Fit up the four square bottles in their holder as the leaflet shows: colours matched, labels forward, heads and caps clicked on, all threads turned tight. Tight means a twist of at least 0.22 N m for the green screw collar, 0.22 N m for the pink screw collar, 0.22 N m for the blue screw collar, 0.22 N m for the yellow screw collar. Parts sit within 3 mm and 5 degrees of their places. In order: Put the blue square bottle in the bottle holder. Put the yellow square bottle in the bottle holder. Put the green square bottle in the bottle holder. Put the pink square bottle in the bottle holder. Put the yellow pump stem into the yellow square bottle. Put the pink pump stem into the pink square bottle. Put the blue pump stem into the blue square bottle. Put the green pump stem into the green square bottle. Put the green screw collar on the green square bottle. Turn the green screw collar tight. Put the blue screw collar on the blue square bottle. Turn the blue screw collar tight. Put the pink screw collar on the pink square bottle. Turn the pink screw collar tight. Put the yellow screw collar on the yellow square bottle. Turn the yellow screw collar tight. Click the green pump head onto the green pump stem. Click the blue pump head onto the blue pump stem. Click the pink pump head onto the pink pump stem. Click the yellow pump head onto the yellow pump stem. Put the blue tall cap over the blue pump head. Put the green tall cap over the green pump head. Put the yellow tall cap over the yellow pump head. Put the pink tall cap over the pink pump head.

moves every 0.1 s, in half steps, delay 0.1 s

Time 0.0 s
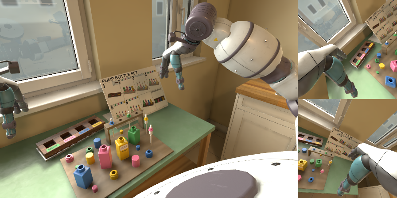C527 R523566418500600500460499591119t521486652i530630654m506630655e630570371 L397577361500600499541499409119t522514652i530370654m506370654e355577251

hold
R500494500 L500494500e501508510
R501482498e490504509 L501482498e502514522
R501466498e481504516 L501466498e504510528
R500454500e478494517 L500454500e507504533
R500444500500500500500e477480513 L500444500501500502500e510496537
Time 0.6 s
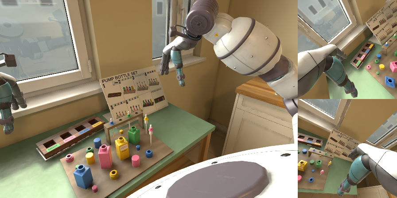C527 R523561418499600500460499591119t521486652i530630654m506630655e628570373 L398572361500600499541499409119t522514652i530370654m506370654e356579254

R499450498e485474506 L500452500e509490526
R499458498e488472503 L500458500e510482520
R500458500502500499500e490470503 L500460500e509478516
R501456502e490468503 L500456500e509478518
R501454502e490466503 L500454500e510476520
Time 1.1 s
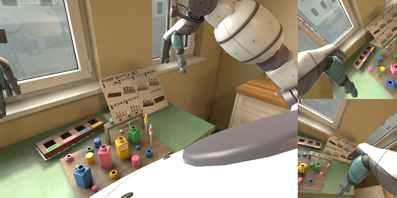C527 R523548418499600501460499591119t521486652i530630654m506630655e624564374 L398559361500600500541500409119t522514652i530370654m506370654e358576261

R500460500e492468500 L500458500e511478516
R498460501e490468503 L501460502e512480520
R498462501e492466500 L501464502e512484520
R499472502e496472499 L499474502e511490518
R499492502498500499500e496492501 L499490502498500499500e509508516
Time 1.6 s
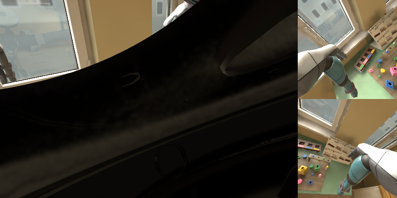C527 R523537418499600501460499591119t521486652i530630654m506630655e622555375 L398549361500600500541500409119t522514652i530370654m506370654e361570266

Re495500505 Le506512515
hold
hold
hold
L501498498
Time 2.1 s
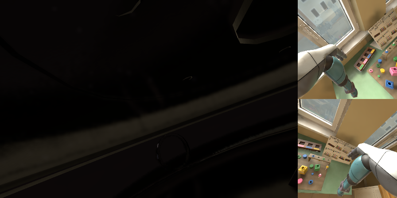C527 R522537418500600500460500591119t521486652i530630654m506630655e621554375 L397548362500600499541499409119t522514652i530370654m506370654e362572268

B500499500
B501495499
B502491497
B503487496
B504483495
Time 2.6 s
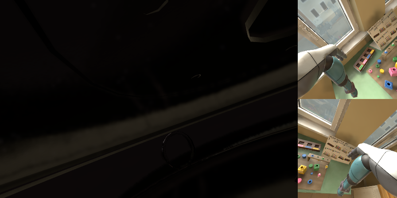C527 R525537419500600500460500592119t521486652i530630654m506630655e623554376 L400548363501600499540499409119t522514652i530370654m506370654e364572270

B504479494
R502500501 B505475492
B505472492
B506470491
B507467490
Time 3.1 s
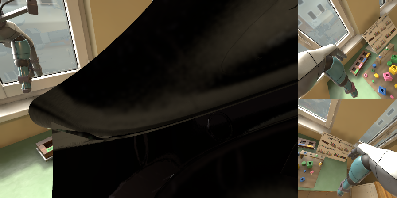C527 R540537427500600500462500593119t521486652i530630654m506630655e636554380 L414548374500600499538499408119t522514652i530370654m506370654e374572281

B507465489
B507463489
B508462489
B508460489
B508459488
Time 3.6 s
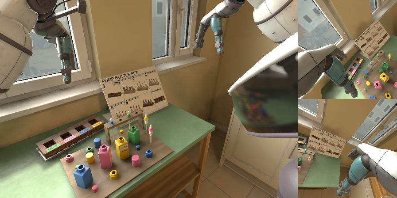C527 R564537437500600500466500594119t521486652i530630654m506630655e657554387 L435548389500600499534499406119t522514652i530370654m506370654e392572297

B508459488
B508460488
R500500500 B508461488
B508462488
B507464489
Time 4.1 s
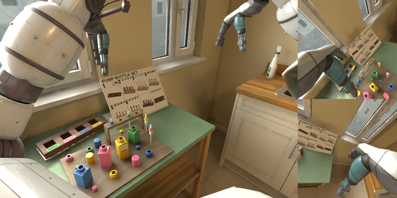C527 R591537448500600500470500595119t521486652i530630654m506630655e682554393 L460548406500600499530499405119t522514652i530370654m506370654e412572316

B507466490
B507468491
L498500499 B506470491
B505473492
B505477493
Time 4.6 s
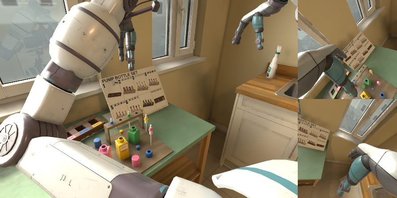C527 R613537456500600500474500596119t521486652i530630654m506630655e702554398 L481548418500600499527499404119t522514652i530370654m506370654e430572330

B504481494
B503484495
B502488497
B502492498
hold
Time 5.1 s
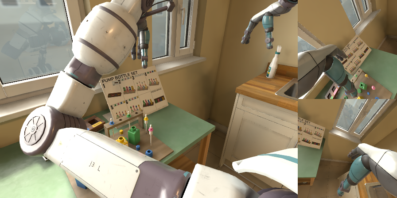C527 R624537459500600500475500597119t521486652i530630654m506630655e714554400 L491548424500600499525499403119t522514652i530370654m506370654e440572338

hold
hold
hold
hold
hold
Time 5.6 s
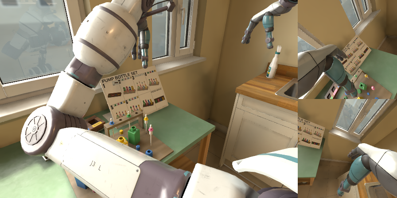C527 R624537459500600500475500597119t521486652i530630654m506630655e715554400 L491548424500600499525499403119t522514652i530370654m506370654e441572338

hold
hold
hold
hold
hold
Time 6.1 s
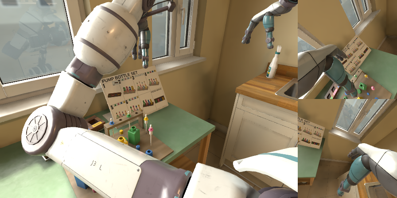C527 R625537459500600500475500597119t521486652i530630654m506630655e715554400 L492548424500600499525499403119t522514652i530370654m506370654e441572338

Li501500500m501500500
Li503500500m502500500
Li503500500m503500500
hold
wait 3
L494508493500498500500t500499500i501504501m500501500e488492480
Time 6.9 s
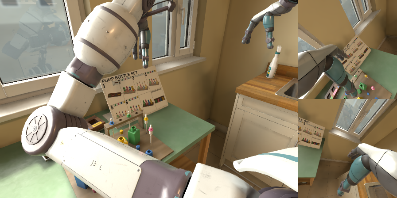C527 R625537459500600500475500597119t521486652i530630654m506630655e715554400 L492548424500600499525499403119t522514652i533371654m509370654e441572338

L486520485500494500500t500496501i501507501m500505500e473484454
L476544473500492500500t500493501i500509501m500508500e457480421
L470566467500490500500t500491501i500510500m500510500e452482401
L466586462500490500500t500490501i500510500m500510500e455504398
L466594462502488499500t500490500i500510500m500510500e464528408
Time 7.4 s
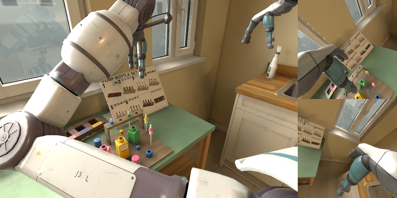C527 R625537459500600500475500597119t521486652i530630654m506630655e715554400 L487559419499600498531499405102t522505653i534384655m509380654e434568324

L468598465501488498500t500489500i500510500m500511500e473536416
L468596465499488498500t500490500i500504500m500511500e478530421
L467596464500490500500t499496500i500503500m500505500e482526420
L467596464500490500500t500497500i500503500m500505500e483522417
L467596464500488500500t500497500e485518417
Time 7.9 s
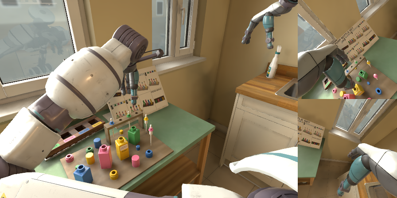C527 R625537459500600500475500597119t521486652i530630654m506630655e715554400 L478584409499600499541499409077t521492654i534394655m509394654e427575302

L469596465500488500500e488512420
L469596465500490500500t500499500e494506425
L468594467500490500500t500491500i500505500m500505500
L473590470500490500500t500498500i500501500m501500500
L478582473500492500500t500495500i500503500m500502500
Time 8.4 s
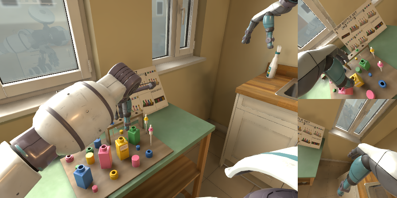C527 R625537459500600500475500597119t521486652i530630654m506630655e715554400 L470609400500600499550499413066t522485654i533399655m509399655e424578282

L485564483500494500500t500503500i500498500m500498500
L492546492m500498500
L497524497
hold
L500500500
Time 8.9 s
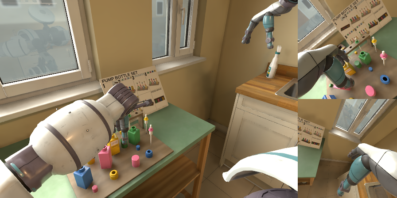C527 R625537459500600500475500597119t521486652i530630654m506630655e715554400 L467622396500600499553499415069t522487654i534397655m509397654e424579274

hold
L498498499
L492490492500496500500
L483480482500490500500
L469480465500480500500
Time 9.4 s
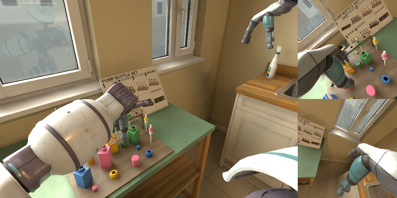C527 R625537459500600500475500597119t521486652i530630654m506630655e715554400 L466620396500600499554499416070t522487654i534397655m509397654e424578273

L455488450500474500500
L446496440500470500500
L441500436498466501500
L441504436498466501500
L441506436500466500500
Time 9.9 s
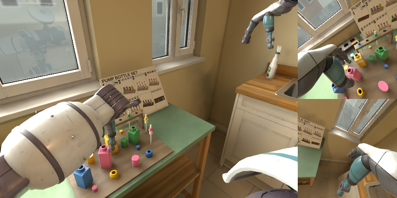C527 R625537459500600500475500597119t521486652i530630654m506630655e715554400 L454618381500600499574499433070t522487654i534397655m509397654e425571260

L441508436500466500500
L441508436499466502500
L444512441499468502500
L453518451498472501500
L468524465500482500500e510490475
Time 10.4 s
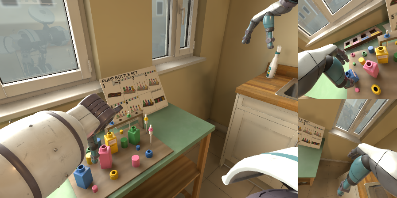C527 R625537459500600500475500597119t521486652i530630654m506630655e715554400 L439621365500600499591500458070t522487654i534397655m509397654e429561244

L482526480500490500500
L492516492
L498506499498498501500
hold
hold
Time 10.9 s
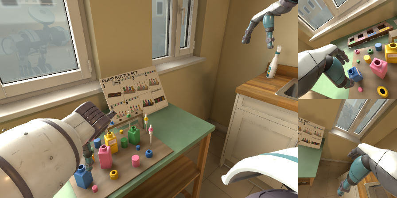C527 R625537459500600500475500597119t521486652i530630654m506630655e715554400 L435625361500600498593500464070t522487654i534397655m509397654e430559240

L499518502t500498500i500501500m500502500
L498538501t500495500i500504500m500505500
L500550500
L500548500t500496500i500505500m500505500
L500540500t500496500i500505500m500505500
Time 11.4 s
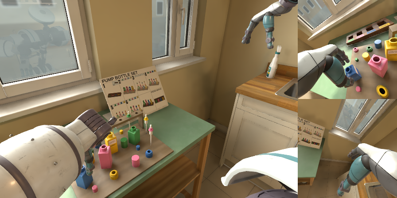C527 R625537459500600500475500597119t521486652i530630654m506630655e715554400 L435632361500600498593499464062t522483654i533401655m509401655e430560241

L500528500i500505500m500505500
L500514500t500496500i500506500m500505500
Lt500496500i500506500m500505500
Lt500496500i500506500m500505500
Lt499496500i500506500m500505500
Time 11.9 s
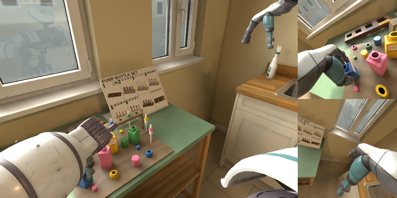C527 R625537459500600500475500597119t521486652i530630654m506630655e715554400 L435638361500600498593500464047t522477654i533410655m509409654e429561242

Lt499495500i500506500m500505500
Lt500495500i500506500m500505500
Lt500498499i500502499m500501499
Lt501489498i499505498m500504498
Lt502480495i499509497m499507497
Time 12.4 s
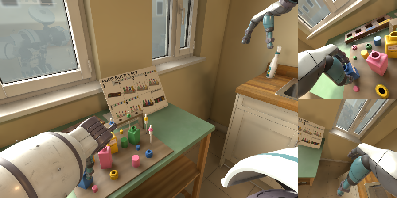C527 R625537459500600500475500597119t521486652i530630654m506630655e715554400 L435638361500600498593500464041t521476654i534415655m509414654e429561242

Lt502475494i499512497m499510497
hold
Li499513497m500511497
L500496500
L500490500i498513497
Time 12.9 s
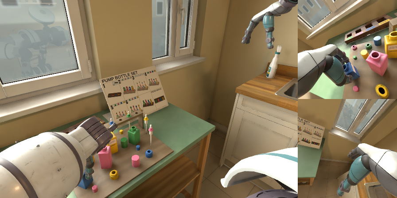C527 R625537459500600500475500597119t521486652i530630654m506630655e715554400 L435638361500600498593500464038t521473653i534415654m509414654e429561242

L501478502
L497464505500504500500
L490448524500516500500
L481440545500532500500
L475448567500546500500
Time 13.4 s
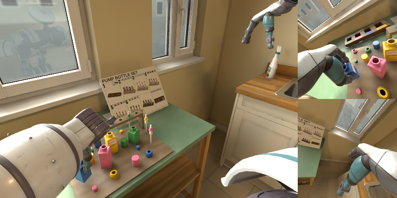C527 R625537459500600500475500597119t521486652i530630654m506630655e715554400 L434629365499600498590500457038t521473653i534415655m509414654e430560242

L466462580500556500500
L464478587502562499500
L462486587502562499500
L464490587502562499500
L464492587502562499500
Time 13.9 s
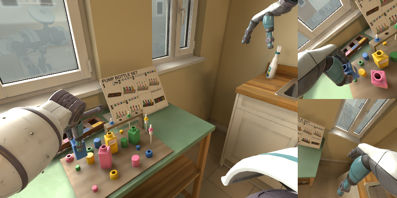C527 R625537459500600500475500597119t521486652i530630654m506630655e715554400 L425621385499600497557498418038t521473653i533415655m509414654e428564248

L463496589502562499500
L463496589502562499500
L465496589502562499500e492542591
L465494589502562499500e497542602
L463492589502562499500
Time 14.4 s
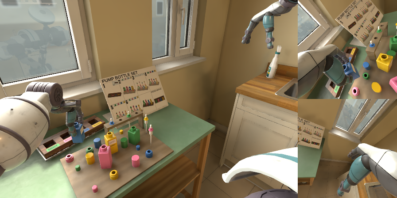C527 R624537459500600500475500597119t521486652i530630654m506630655e715554400 L416620408499600498504498400038t521473653i533415655m509414654e424576268

L464498587500560500500
L464502587501560502500t503476495
L466506586501560502500
L469514581501556502500
L474522570499548502500
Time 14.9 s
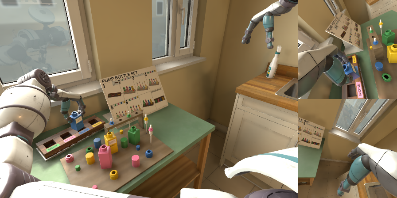C527 R624537459500600500475500597119t521486652i530630654m506630655e715554400 L406620431500600499451500413038t521473653i534415655m509414654e428586304

L483532544499532502500
L493532521499516504500
L495522504
hold
hold
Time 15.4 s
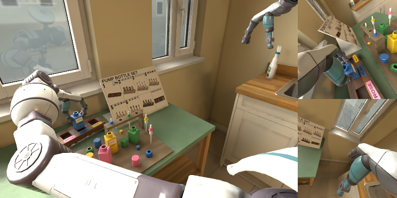C527 R625537459500600500475500597119t521486652i530630654m506630655e715554401 L403626439499600499434499425038t521473653i534415655m509414654e436587326

hold
L503506503
L506512507500498500500
L505516505
L501518502
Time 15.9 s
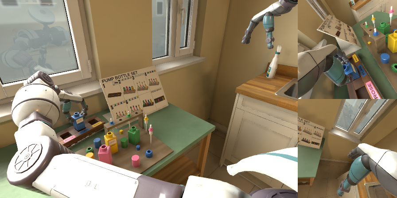C527 R625537459500600500475500597119t521486652i530630654m506630655e715554400 L404628440499600499435499424038t521473653i534415655m509414654e436587326

L500520500e499502496
L500522500
L499522498
L500522500
L500514500
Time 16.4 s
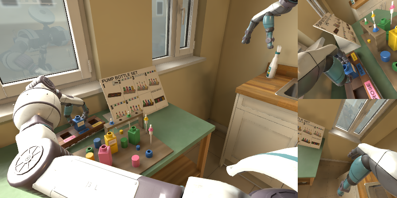C527 R625537459500600500475500597119t521486652i530630654m506630655e715554400 L404634440499600499435499424038t521473653i534415655m509414654e436589326

hold
hold
L500500500500502500500t502482496i499510498m499508497
L500500500500504500500t501494499i500503499m500503499
Lt500501500i500499500m500499500
hold
